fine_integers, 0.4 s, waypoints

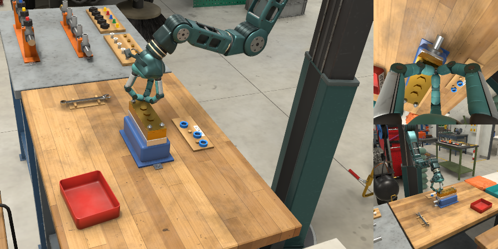R 528 167 118, 8 2 -100, -97 -23 -8, 8, tips 0 -12 136, 11 6 137, -11 6 136. Base. Camera 582 1321 807, -14 -82 -55, -99 10 9
52811,16708,11783,-24122,19036,-731,797,0,-1199,13613,1101,636,13652,-1053,608,13569,0,0,0

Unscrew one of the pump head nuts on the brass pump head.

52862,16634,11594,-23720,19500,-688,859,0,-1295,13627,1199,635,13653,-1094,653,13532,-12,0,0
